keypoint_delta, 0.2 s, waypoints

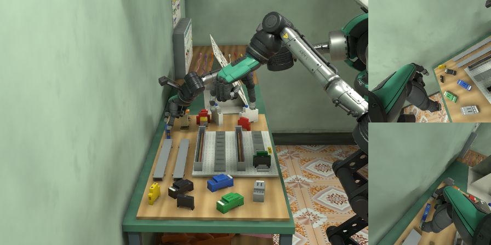R -88 597 1472, -37 93 -7, -17 0 99, 43, tips 15 7 124, 15 86 125, 6 44 74, -10 40 66, -21 39 60. L 104 371 1013, 0 100 1, 100 0 0, 57, tips 15 2 124, 16 -96 125, 6 -44 74, -10 -40 66, -22 -39 60. Base. Camera 664, -2 38 93, 100 5 0

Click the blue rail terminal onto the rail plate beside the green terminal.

R501519501499500506500500494t500505500i500495500m500500500r500500500l500500500 L428569501469499541511498490t500492500i500507500m500500501r500500499l501500500 B500500500
